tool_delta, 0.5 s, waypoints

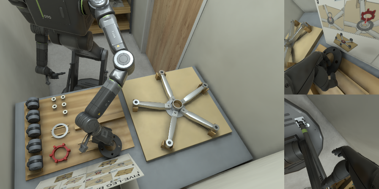R -568 1288 980, 65 54 54, -68 72 10, 96, tips 15 -12 123, 21 106 124, 4 106 125, -12 107 122, -28 104 102. L -108 922 284, -27 96 3, -96 -27 10, 13, tips 17 -27 107, 18 -66 108, 6 -44 66, -10 -40 58, -21 -40 53. Base. Camera 1776, 9 84 54, 99 -11 0

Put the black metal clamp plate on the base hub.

R500500500500500500500t500500500i500500500m500500500r500500500l500500500 L500545511497500500487t500493496i502510496m500499497r499498498l500499498 B500500500
